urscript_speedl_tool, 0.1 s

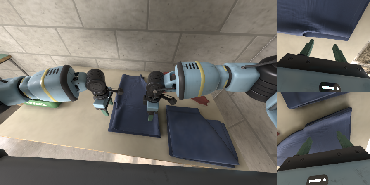R 66 450 258, 0 100 -1, -13 -1 -99, 82. L -168 451 277, 0 100 1, -12 1 -99, 63. Base. Head 3 49. Camera 518, 0 75 66, 100 0 0

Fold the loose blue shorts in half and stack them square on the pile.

speedl(in_tool([-0.016, -0.117, -0.051, 0.00, 0.00, 0.00]), a=5) # right
rq_move(65) # right
speedl(in_tool([0.009, -0.144, -0.053, 0.00, 0.00, 0.00]), a=5) # left
rq_move(88) # left
set_base([0.000, 0.000, 0.00])
set_head([0.00, 0.00])
